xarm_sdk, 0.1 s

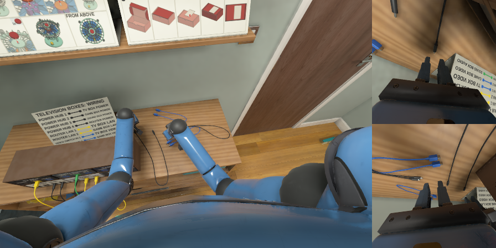R 510 10 112, 37 20 -91, -46 89 0, 21. L 624 241 75, 32 17 -93, -47 88 0, 22. Base. Camera 98 -11 873, 52 -9 -85, -17 -99 0
right.set_servo_cartesian([510.1, 9.7, 111.7, 179.8, 24.8, -152.9])
right.set_gripper_position(189)
left.set_servo_cartesian([623.6, 240.7, 75.1, -179.8, 21.1, -151.9])
left.set_gripper_position(196)
base.move(0.0, 0.0, 0.0)

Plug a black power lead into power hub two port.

right.set_servo_cartesian([539.9, 12.5, 112.0, 180.1, 25.2, -158.9])
left.set_servo_cartesian([623.1, 240.1, 67.5, -179.9, 21.2, -152.1])
base.move(0.0, -0.1, 0.0)
